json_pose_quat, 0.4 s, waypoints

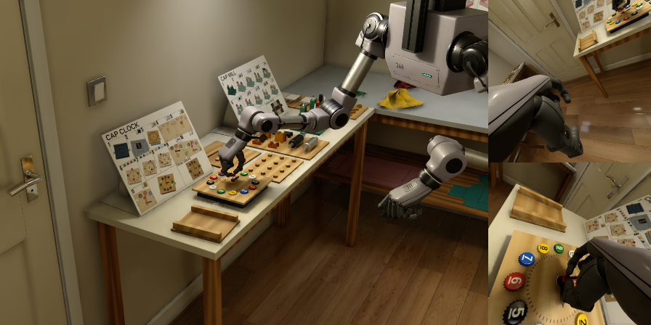R 572 -345 66, -5 -1 -100, 100 0 -5, 1, tips 15 34 109, 22 56 110, 5 44 63, -12 43 56, -28 40 51. L 419 330 173, 0 0 -100, -87 50 0, 28, tips 16 -17 109, 24 -76 110, 5 -43 74, -11 -40 65, -27 -38 59. Base. Camera 1546 1363 1037, -47 -78 -42, -86 51 0
{"right": {"position": [0.572, -0.345, 0.066], "rotation": [0.014, -0.706, -0.708, 0.023], "gripper": 0.001, "thumb": [0.015, 0.034, 0.109], "index": [0.022, 0.056, 0.110], "middle": [0.005, 0.044, 0.063], "ring": [-0.012, 0.043, 0.056], "little": [-0.028, 0.040, 0.051]}, "left": {"position": [0.419, 0.330, 0.173], "rotation": [0.001, -0.500, 0.866, 0.001], "gripper": 0.028, "thumb": [0.016, -0.017, 0.109], "index": [0.024, -0.076, 0.110], "middle": [0.005, -0.043, 0.074], "ring": [-0.011, -0.040, 0.065], "little": [-0.027, -0.038, 0.059]}, "base": [0.000, 0.000, 0.000]}

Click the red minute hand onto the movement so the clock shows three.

{"right": {"position": [0.574, -0.346, 0.065], "rotation": [0.013, -0.707, -0.707, 0.022], "gripper": 0.000, "thumb": [0.018, 0.050, 0.101], "index": [0.021, 0.041, 0.101]}, "left": {"position": [0.420, 0.330, 0.173], "thumb": [0.016, -0.018, 0.108], "ring": [-0.012, -0.040, 0.066]}}
